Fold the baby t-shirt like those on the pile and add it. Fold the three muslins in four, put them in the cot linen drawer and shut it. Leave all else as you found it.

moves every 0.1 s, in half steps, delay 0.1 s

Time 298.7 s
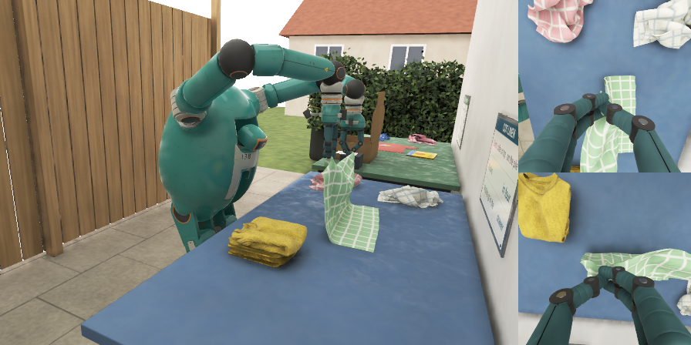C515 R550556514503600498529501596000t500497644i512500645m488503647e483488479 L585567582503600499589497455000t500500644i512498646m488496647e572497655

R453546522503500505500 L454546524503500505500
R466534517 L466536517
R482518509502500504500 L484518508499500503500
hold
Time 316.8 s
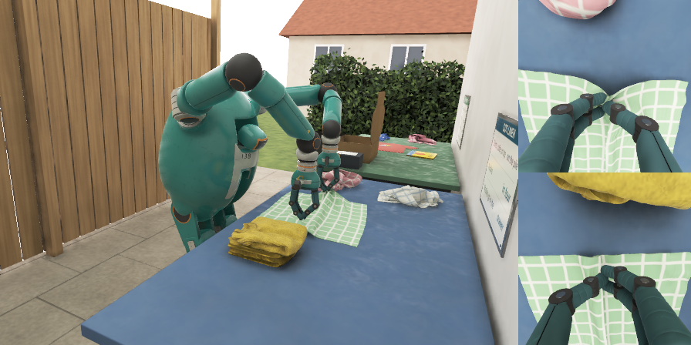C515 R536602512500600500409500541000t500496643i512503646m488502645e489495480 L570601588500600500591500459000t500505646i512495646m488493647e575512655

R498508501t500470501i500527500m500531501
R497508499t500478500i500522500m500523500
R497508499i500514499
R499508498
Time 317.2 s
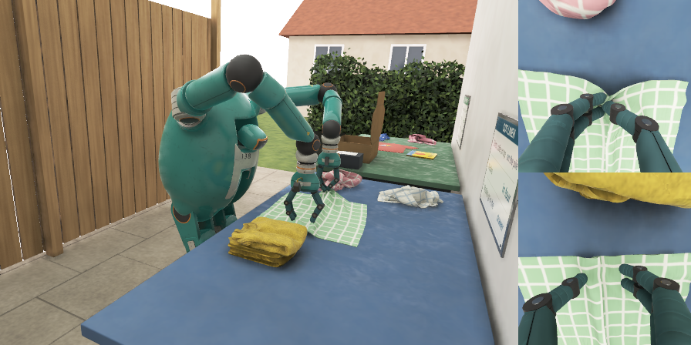C515 R536604512500600500409500541050t500465645i512531647m488533648e489496480 L570602588500600500591500459000t500505646i512495646m488493647e575512655

R500506500t500499500
R498506501m500500499
R498508501
R497508499t500501500m500499499
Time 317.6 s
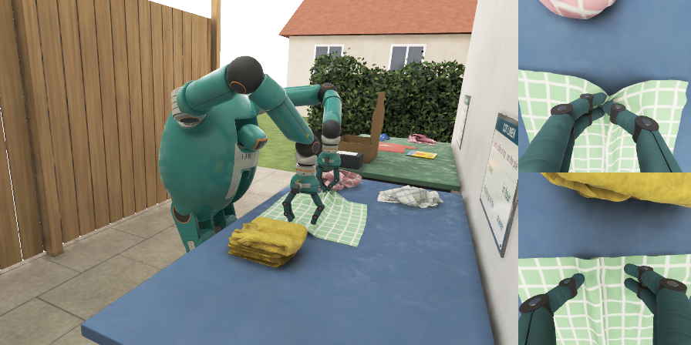C515 R536605512500600500409500541056t500463645i512535647m488536647e489497480 L570602588500600500591500459000t500505646i512495646m488493647e575512655

R499508498
R500506500i500499500
hold
hold
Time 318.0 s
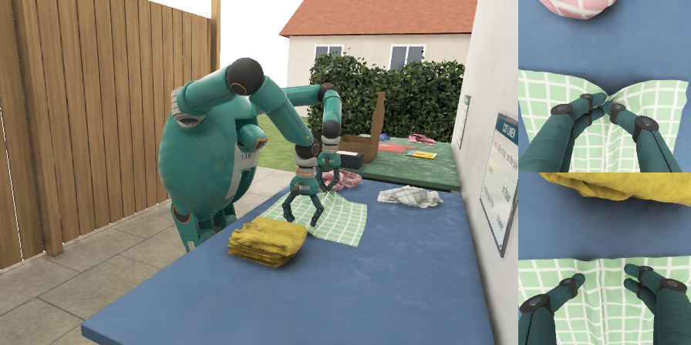C515 R536607511500600500409500541055t500463645i512535647m488535646e490498480 L569602588500600500591500459000t500505646i512495646m488493647e575512655

hold
hold
R498500501
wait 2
R500506500
R500514500
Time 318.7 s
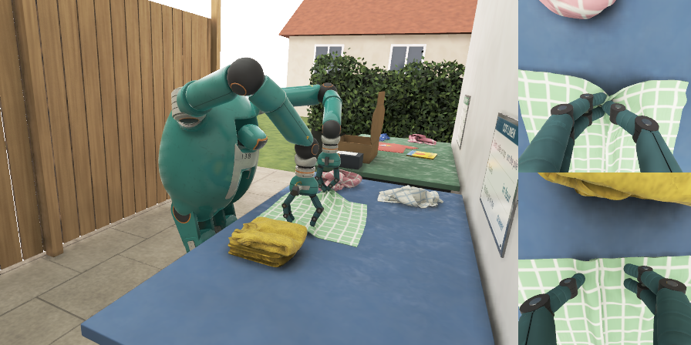C515 R536607512500600500409500541054t500463645i512535647m488535646e490498480 L569602588500600500591500459000t500505646i512495646m488493647e575512655

R500524500e512508505
R502528499
R502524499 L500500500
R500516500
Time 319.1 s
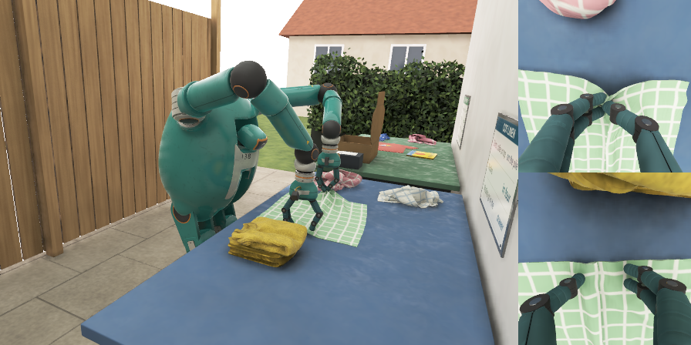C515 R536612512500600500409500541054t500463645i512535647m488535646e492501481 L569602588500600500591500459000t500505646i512495646m488493647e575512655

R497510499
hold
hold
Ri500501501m500501501
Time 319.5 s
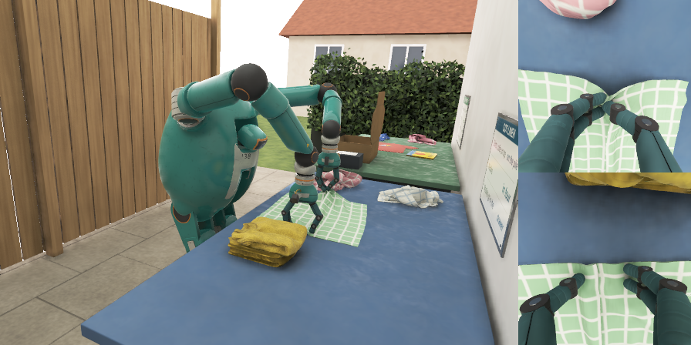C515 R536613512499600500409499540054t500463645i512534646m488534646e492501481 L569602588500600500591500459000t500505646i512495646m488493647e575512655

R499504498
R502494499t500501500i500502501
R504486498
R509486495i500501500
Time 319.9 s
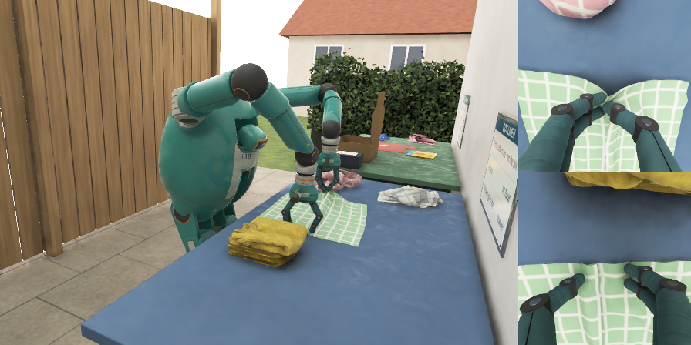C515 R536612511499600500409499541055t500464645i512535647m488535647e492501480 L569602588500600500591500459000t500505646i512495646m488493647e575512655

R512494496
R510510497i500499500
R504520498
R500516500
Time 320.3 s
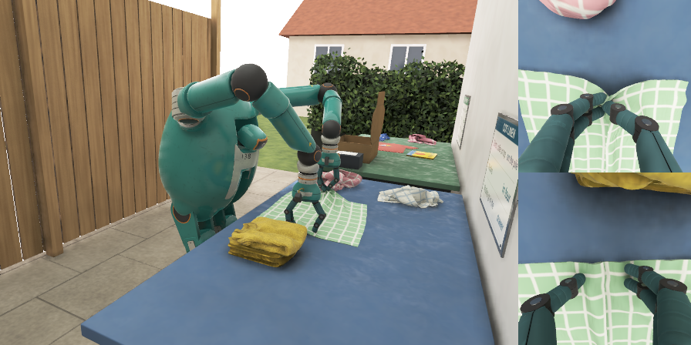C515 R538613511500600500409499541054t500464645i512535647m488536647e493502480 L569602588500600500591500459000t500505646i512495646m488493647e575512655

hold
Rm500499500
hold
Rt500504500i500496500m500496500
Rt500505500i500495500m500495500
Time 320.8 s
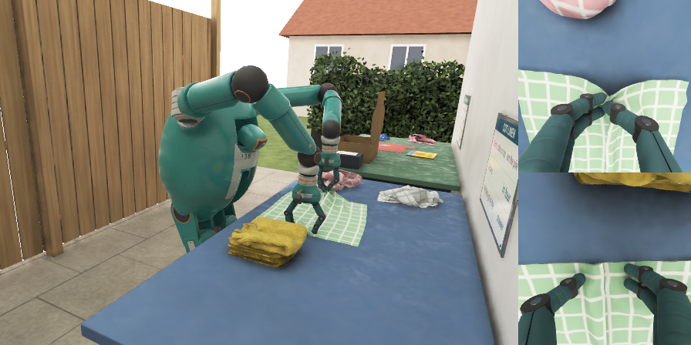C515 R538613511499600501408499540053t500465645i512535646m488535647e493502480 L569602588500600500591500459000t500505646i512495646m488493647e575512655

Rt500505500
Rt500505500i500495500m500495500
Rt500505500i500495500m500495500
Rt500505500m500495500
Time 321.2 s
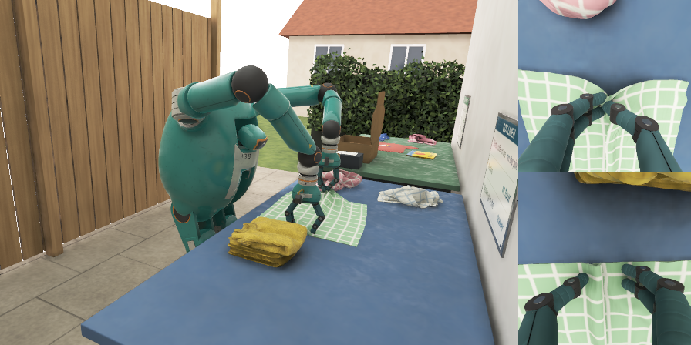C515 R538613511499600501409499540043t500470646i512530646m488530646e493502480 L569602588500600500591500459000t500505646i512495646m488493647e575512655

Rt500505500i500496500m500495500
Rt500505500i500496500m500495500
Rt500505500i500496500m500495500
Rt500505500i500496500m500495500
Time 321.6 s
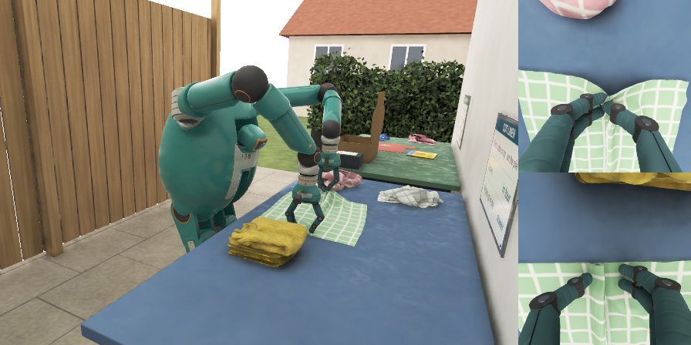C515 R538613511500600501409500540034t500475645i512527646m488526646e493502481 L569602588500600500591500459000t500505646i512495646m488493647e575512655

Rt500505500i500496500m500496500
Rt500505500i500496500m500496500
Rt500505500m500496500
Rt500505500i500496500m500496500
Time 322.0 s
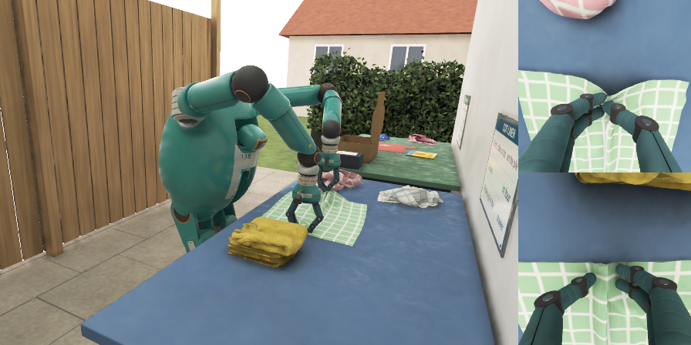C515 R538613511500600500409500540024t500481645i512522646m488521646e493502481 L569602588500600500591500459000t500505646i512495646m488493647e575512655

Rt500504500m500496500
Rt500504500i500497500m500496500
Rt500504501i500497501m500496501
Rt500504501i500497501m500496501
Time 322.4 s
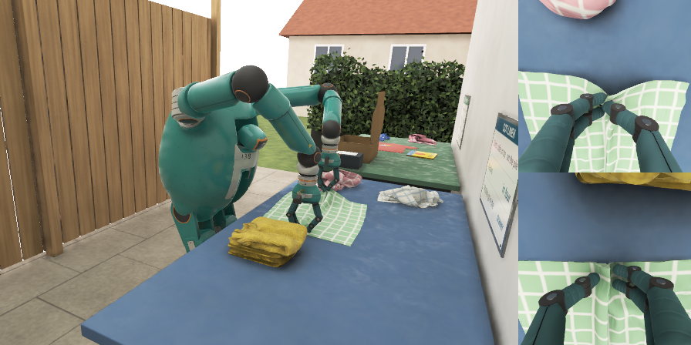C515 R538613511500600500409500540015t500486645i512519646m488517646e493502481 L569602588500600500591500459000t500505646i512495646m488493647e575512655

Rt500504500i500497500m500496500
Rt500505500i500495500m500495500
Rt500505500m500495500
Rt500505500i500496500m500495500
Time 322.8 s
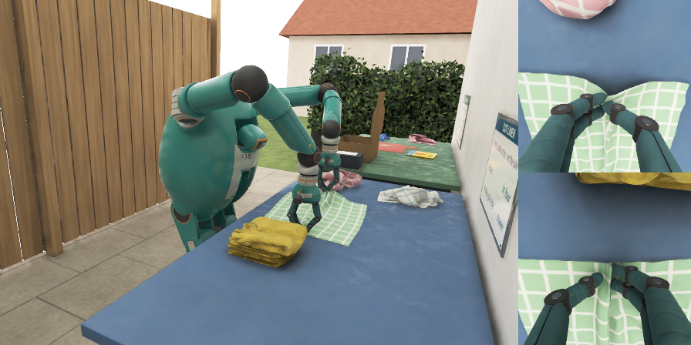C515 R538613511500600500409500540007t500490645i512515646m488513647e493502481 L569602588500600500591500459000t500505646i512495646m488493647e575512655

Rt500505500i500496500m500495500
Rt500500499i500495500m500494500
Ri500495500m500494499
Ri500494500m500493500
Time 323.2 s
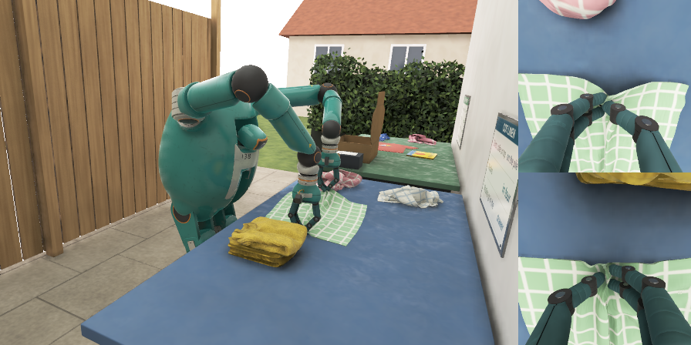C515 R538613511500600500409500540002t500491646i512511647m488509647e493502480 L569602588500600500591500459000t500505646i512495646m488493647e575512655

Ri500495500m500494500
Rt500501500i500495500m500494500
Rt500501500i500494500m500499499
Ri500494499
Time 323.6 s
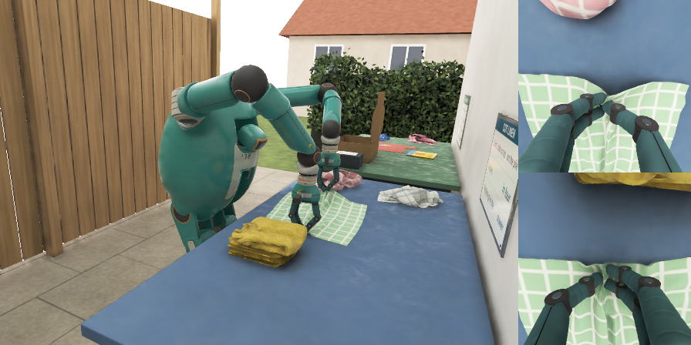C515 R538613511500600501409500540001t500489646i512508647m488505647e493502480 L569602588500600500591500459000t500505646i512495646m488493647e575512655

Ri500498499m500498499
Rt500511495i500493496m500490496
Rt500519490i500487493m500484492
Rt500525486i500482491m500479490
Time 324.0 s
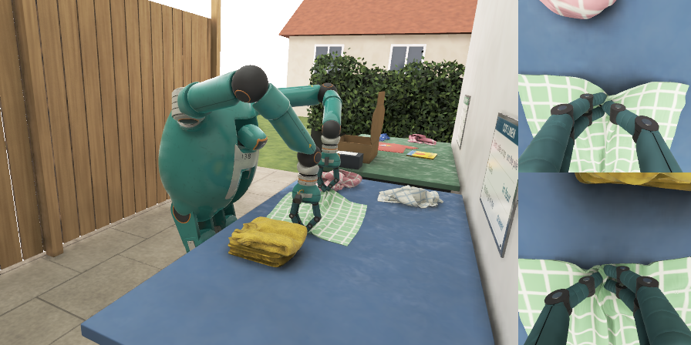C515 R538613511500600500409500540000t500490645i512506646m488504646e493502481 L569602588500600500591500459000t500505646i512495646m488493647e575512655

Rm500480490
hold
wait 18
R499492498 L500494500
R499474498e492478502 L502484499
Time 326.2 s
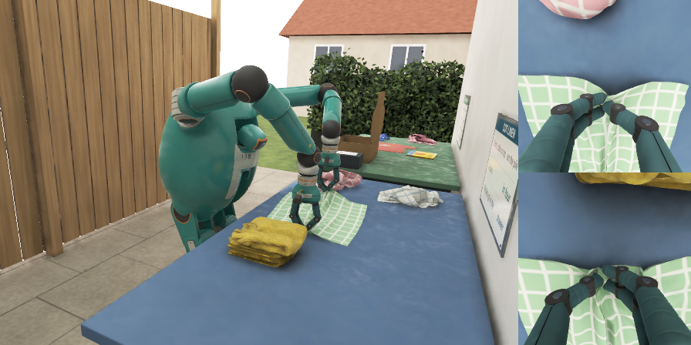C515 R538613511500600500409500540000t500491645i512504646m488504646e492502480 L569602588500600500591500459000t500505646i512495646m488493647e575512655

R500452500 L504472498
R499438503 L504466498
R498436501 L505466497
R498436501 L508462494e496476500
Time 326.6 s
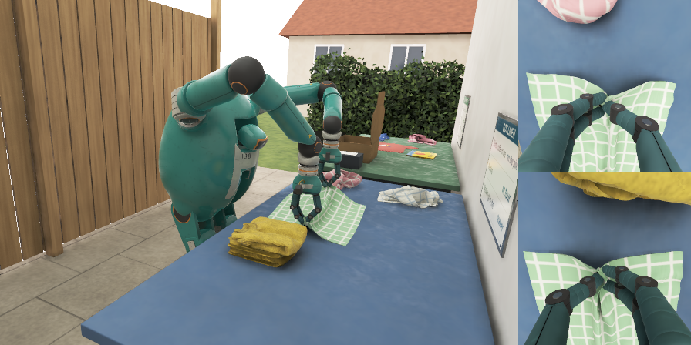C515 R538602511500600500409500541000t500491645i512504645m488503646e488494480 L570595587500600500591500459000t500505646i512495646m488493647e575508656

R500438500 L510460493e496474500
R502440499e479466502 L511458495
R504442500500502500500e482470505 L515456494
R511442499500504500500e484474504 L520452492500502500500
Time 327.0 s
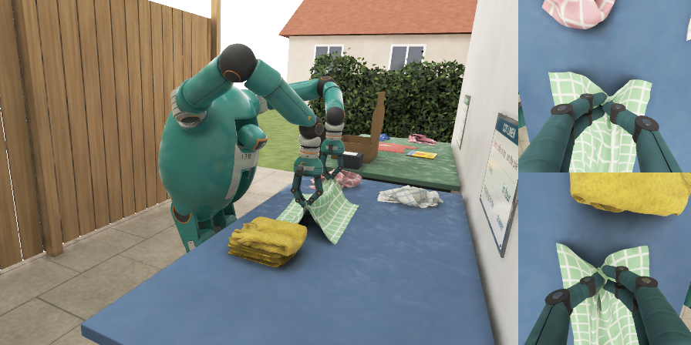C515 R538590511500600500409500541000t500491645i512504645m488503646e484489480 L572588586500600500591500459000t500505646i512495646m488493647e574504656

R517446494e488480504 L523454488500504500500
R521448489501502502500e494484505 L528454485
R528444488500502500500 L534446483500502500500
R531450486500504500500 L536448483
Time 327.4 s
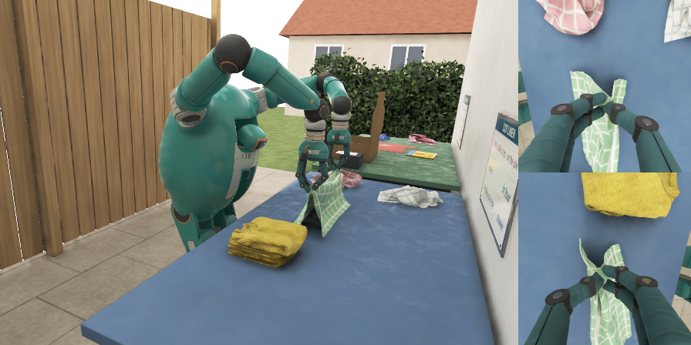C515 R541577509500600500410500543000t500491645i512504645m488503646e481484481 L577577584500600500590500457000t500505646i512495646m488493647e573500656

R536452483 L542446481502504499500
R538454483500502500500 L544446480
R533464485500502500500 L536454482500502500500
R523474488 L527466486
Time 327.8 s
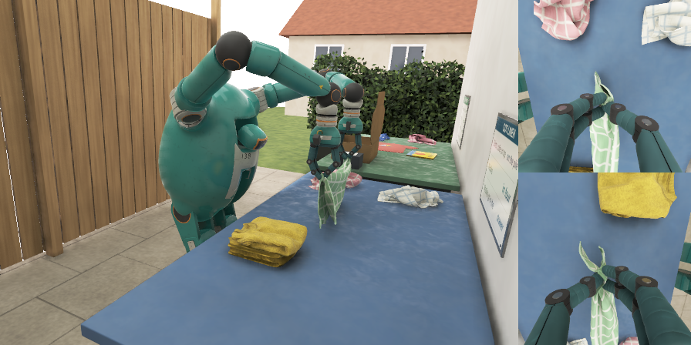C515 R549566506500600500411500545000t500491645i512504645m488503646e482483482 L586565579500600500589500455000t500505646i512495646m488493647e572497652

R512486494 L514484493
hold
hold
hold
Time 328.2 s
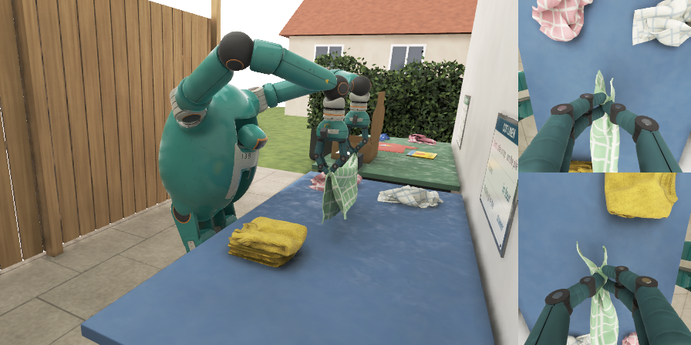C515 R552563504500600500411500545000t500491645i512504645m488503646e484483483 L590560577500600500589500455000t500505646i512495646m488493647e572496649

hold
hold
hold
hold
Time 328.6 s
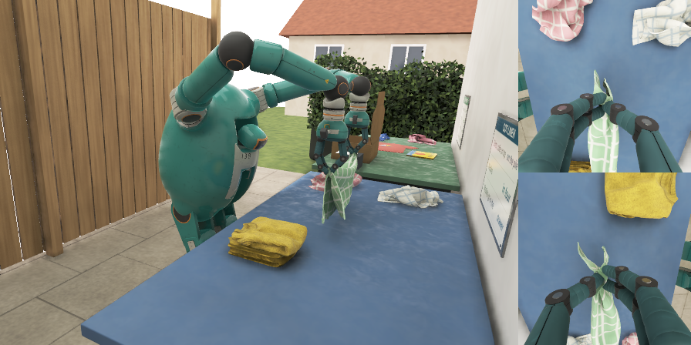C515 R552563504500600500411500545000t500491645i512504645m488503646e484483483 L590560577500600500589500455000t500505646i512495646m488493647e572496650

hold
hold
hold
hold
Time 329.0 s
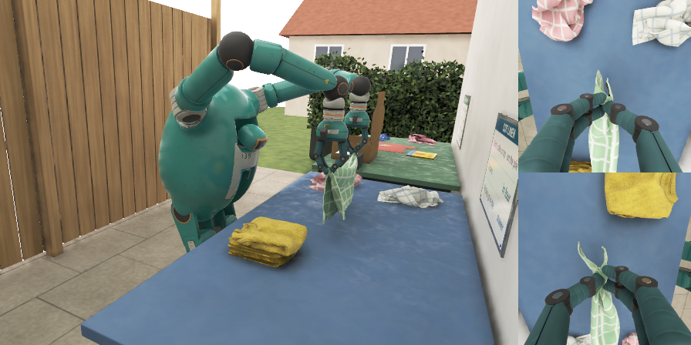C515 R552563504500600500411500545000t500491645i512504645m488503646e484483483 L590560578500600500589500455000t500505646i512495646m488493647e572496650

hold
hold
hold
hold
